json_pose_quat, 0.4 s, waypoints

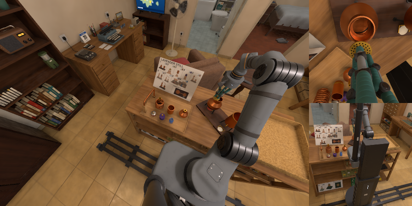R 624 -37 1031, -1 0 -100, 0 -100 0, 13. Base. Camera 3 198 1660, 48 23 -85, 43 -90 0
{"arm": {"position": [0.624, -0.037, 1.031], "rotation": [0.002, -1.000, -0.001, 0.007], "gripper": 0.013}, "base": [0.000, 0.000, 0.000]}

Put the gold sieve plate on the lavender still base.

{"arm": {"position": [0.654, -0.069, 1.020], "rotation": [-0.001, -1.000, -0.002, 0.002], "gripper": 0.008}}
